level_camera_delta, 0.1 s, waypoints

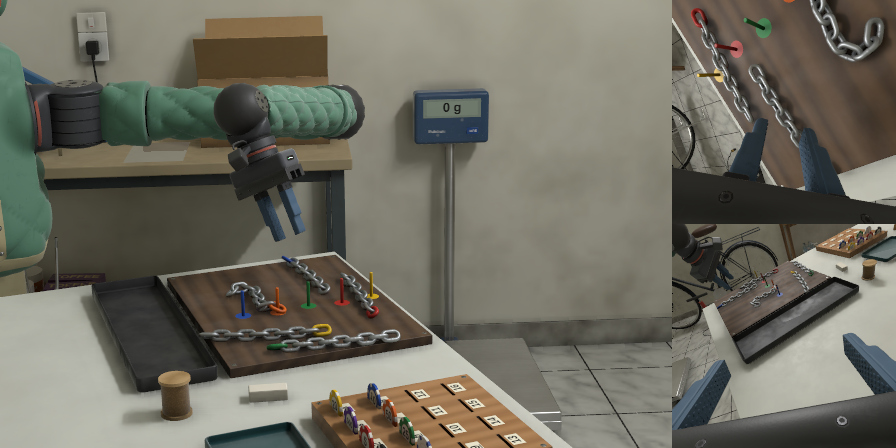R -592 431 1588, 92 39 -6, -9 7 -99, 110. L -90 532 1739, 34 91 -23, -79 41 45, 32. Camera 617, -1 29 96, 100 2 0

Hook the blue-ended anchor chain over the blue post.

R500500500500500500500 L500509543508433527500
